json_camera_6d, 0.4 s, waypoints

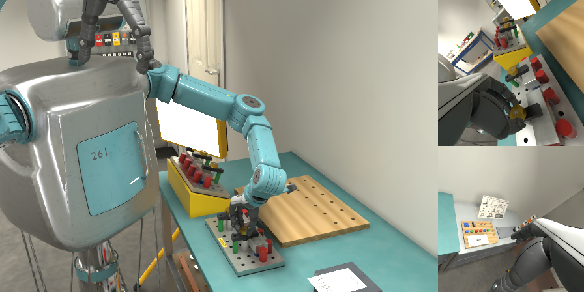R -141 -119 595, 2 93 37, 84 19 -51, 96, tips 15 -12 123, 21 106 124, 4 106 125. L 70 231 1246, 1 93 37, 63 28 -72, 19, tips 15 -27 123, 24 -63 125, 5 -60 125. Base. Camera 767, -2 -93 -37
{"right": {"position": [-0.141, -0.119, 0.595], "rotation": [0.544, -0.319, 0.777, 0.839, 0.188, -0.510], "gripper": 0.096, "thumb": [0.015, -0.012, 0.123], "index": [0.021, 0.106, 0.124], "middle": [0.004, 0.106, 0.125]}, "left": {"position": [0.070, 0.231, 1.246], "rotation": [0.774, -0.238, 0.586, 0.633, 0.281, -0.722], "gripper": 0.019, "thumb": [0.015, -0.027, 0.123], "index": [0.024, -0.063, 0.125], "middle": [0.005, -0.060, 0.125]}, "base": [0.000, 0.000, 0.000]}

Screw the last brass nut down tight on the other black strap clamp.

{"right": {"position": [-0.140, -0.119, 0.595], "rotation": [0.544, -0.319, 0.777, 0.839, 0.188, -0.510], "gripper": 0.096, "thumb": [0.015, -0.012, 0.123], "index": [0.021, 0.106, 0.124], "middle": [0.004, 0.106, 0.125]}, "left": {"position": [0.073, 0.231, 1.246], "rotation": [0.961, -0.117, 0.251, 0.276, 0.352, -0.894], "gripper": 0.004, "thumb": [0.018, -0.051, 0.115], "index": [0.021, -0.046, 0.119], "middle": [0.005, -0.046, 0.118]}, "base": [0.000, 0.000, 0.000]}
